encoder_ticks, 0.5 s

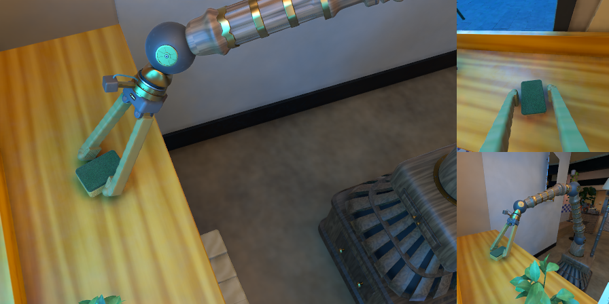R joints 15 27 85 31 38 130, 1067 -176 1124, 60 16 -79, 27 -96 0, 86. Camera 1044 411 2055, -23 -48 -84, -93 37 4
2218,2353,3021,2397,2475,3526,86

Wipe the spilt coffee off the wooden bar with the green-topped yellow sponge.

2227,2324,3021,2385,2504,3538,86
